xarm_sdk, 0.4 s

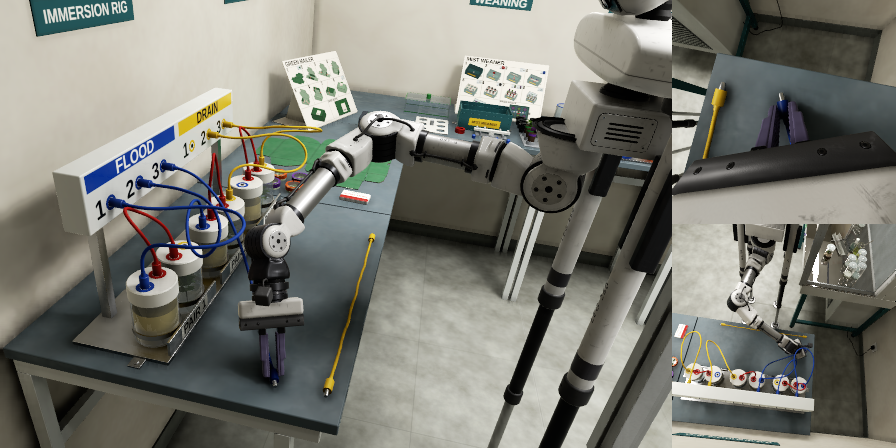R 683 352 19, -25 51 -82, 90 45 1, 14. Camera 484 960 668, 16 -86 -48, -97 -22 8
arm.set_servo_cartesian([683.1, 352.0, 19.0, 179.5, -34.6, 116.8])
arm.set_gripper_position(107)

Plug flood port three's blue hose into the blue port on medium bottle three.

arm.set_servo_cartesian([670.4, 346.0, 37.6, 179.4, -34.6, 116.8])
arm.set_gripper_position(0)
